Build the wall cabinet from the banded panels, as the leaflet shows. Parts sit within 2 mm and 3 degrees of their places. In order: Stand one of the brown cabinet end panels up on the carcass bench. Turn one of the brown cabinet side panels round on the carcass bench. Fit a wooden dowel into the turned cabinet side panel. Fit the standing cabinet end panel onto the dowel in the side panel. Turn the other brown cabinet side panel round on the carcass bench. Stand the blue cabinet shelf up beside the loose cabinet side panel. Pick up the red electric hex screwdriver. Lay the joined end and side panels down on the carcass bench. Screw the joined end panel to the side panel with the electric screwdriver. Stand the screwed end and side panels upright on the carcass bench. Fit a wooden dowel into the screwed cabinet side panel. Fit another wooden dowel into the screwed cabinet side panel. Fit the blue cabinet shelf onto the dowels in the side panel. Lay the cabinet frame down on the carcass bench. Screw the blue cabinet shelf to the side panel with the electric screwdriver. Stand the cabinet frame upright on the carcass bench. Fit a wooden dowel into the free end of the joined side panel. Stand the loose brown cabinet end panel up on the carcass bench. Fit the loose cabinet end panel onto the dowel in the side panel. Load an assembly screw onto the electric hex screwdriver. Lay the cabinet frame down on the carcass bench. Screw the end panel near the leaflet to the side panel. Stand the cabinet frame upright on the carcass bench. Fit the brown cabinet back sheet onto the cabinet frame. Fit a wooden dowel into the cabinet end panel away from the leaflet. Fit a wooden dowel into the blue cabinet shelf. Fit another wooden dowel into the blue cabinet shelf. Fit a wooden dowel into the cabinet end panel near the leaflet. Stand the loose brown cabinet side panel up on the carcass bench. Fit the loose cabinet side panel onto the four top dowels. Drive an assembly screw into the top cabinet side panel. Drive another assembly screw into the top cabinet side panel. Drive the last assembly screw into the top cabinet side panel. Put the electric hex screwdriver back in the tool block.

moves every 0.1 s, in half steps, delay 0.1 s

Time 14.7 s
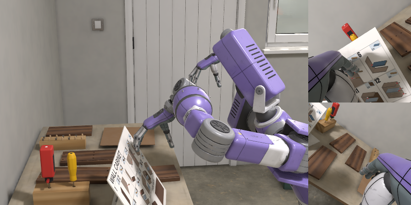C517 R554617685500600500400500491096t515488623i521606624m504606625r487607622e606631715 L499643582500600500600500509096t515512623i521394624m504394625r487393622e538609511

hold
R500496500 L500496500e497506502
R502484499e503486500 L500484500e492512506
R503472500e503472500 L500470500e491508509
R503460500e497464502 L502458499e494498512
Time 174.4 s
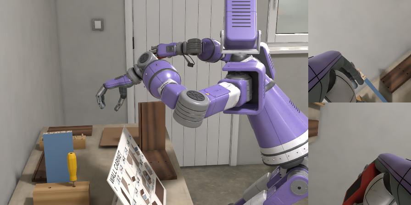C517 R506602775460534585408484463036t515521624i521570625m504573626r487563621e604606783 L459619622475597502596526492034t515478624i521429625m504429625r487429621e527600551

B491495476
Ri502467486r501504501 B495497486
hold
hold
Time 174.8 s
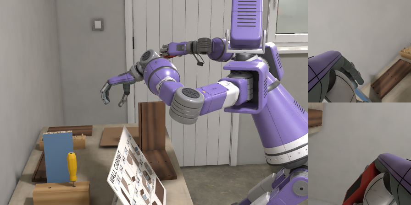C517 R518602782465534587406484469036t515521624i523570625m504573625r487563621e619606784 L461619632475597504596526486034t515478624i521429625m504429625r487429621e524600559

Ri496470488r501499500
Rr501495499
hold
Rt505550476m500480492r500499500
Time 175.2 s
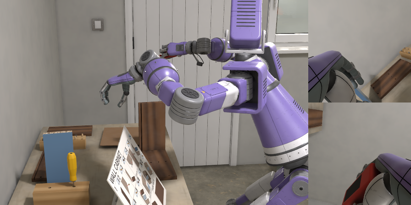C517 R517602782465534587406485469036t515521624i524570625m504573625r488563621e619606784 L460619632475597504596526486034t515478624i521429625m504429625r487429621e524600558

Rr500502501
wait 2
E502501
E514503
E536507
E564512
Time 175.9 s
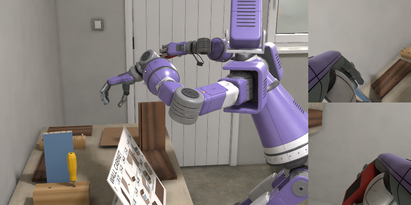C517 R517602782465534587406485469036t515521624i524570625m505573626r488565622e619606784 L460619632475597504596526486034t515478624i521429625m504429625r487429621e524600559

E593517
E618521
E639525
E655528
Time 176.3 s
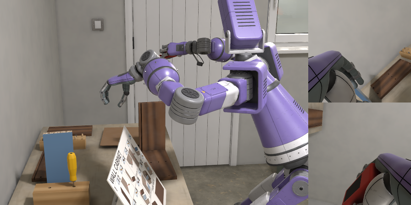C517 R517602782465534587406485469036t515521624i524570625m505573626r488565622e619606784 L460619632475597504596526486034t515478624i521429625m504429625r487429621e524600559

E664529
E667530
E662529
E653527
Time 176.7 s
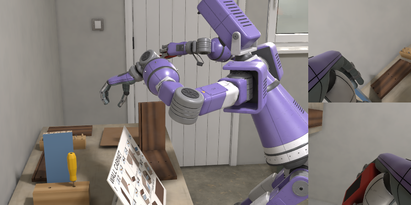C517 R517602782465534587406485469036t515521624i524570625m505573626r488565622e619606784 L460619632475597504596526486034t515478624i521429625m504429625r487429621e524600559

Rt506550476i496469487 E635524
E612520
E585515
Rr501504500 E554509
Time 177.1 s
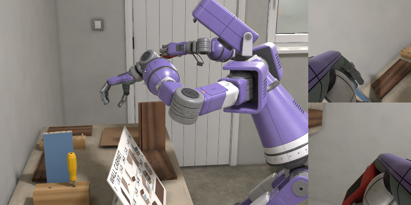C517 R517602782465534587406485469036t516521624i517571625m503572625r486563622e619606784 L460619632475597504596526486034t515478624i521429625m504429625r487429621e524600559

hold
hold
Rt504549476i503467487r502500500
hold
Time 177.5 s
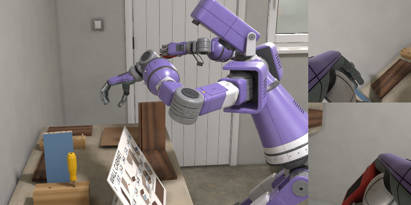C517 R517602782465534587406485469035t517521624i517571625m503572625r486564621e619606784 L460619632475597504596526486034t515478624i521429625m504429625r487429621e524600559

hold
hold
R502498500t503550476r501501500 L502500502500502500500i500499500m500499500r500499500
R510498501500502500500 L512500516496508499500t500505500i500494500m500494500r500494500
R518498502500506502500 L522502533494518501500
